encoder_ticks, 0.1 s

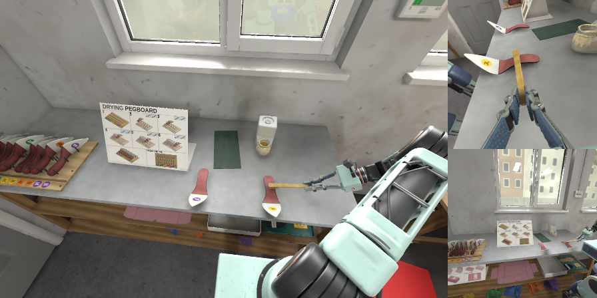R joints 46 73 2 71 34 83 19, 439 -186 52, 0 83 -56, 99 6 8, 13. Torso joints 408. Base. Head 6 49. Camera -3 143 761, 66 7 -75, 10 -99 0
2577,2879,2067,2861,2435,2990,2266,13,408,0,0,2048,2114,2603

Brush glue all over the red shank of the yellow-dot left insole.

2569,2877,2072,2890,2441,2961,2258,9,408,0,0,2048,2112,2602
